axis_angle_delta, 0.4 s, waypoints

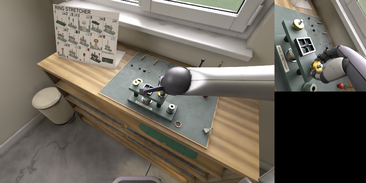R 436 -98 924, -1 0 -100, 99 -11 -1, 20, tips 12 23 104, 20 56 105, 5 56 105, -9 34 51. Base. Head 0 52. Camera 126 -1 1333, 62 0 -79, 0 -100 0

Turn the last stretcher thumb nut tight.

position: 0.1 -0.1 0.0; rotation: -0.01 -0.01 -1.00 55.7; gripper: 0.6; thumb: 0.3 2.5 -1.0; index: -0.2 -1.3 -0.5; middle: 0.0 -1.4 -0.6; ring: 0.0 0.0 -0.2
base: 0.0 0.0 0.0
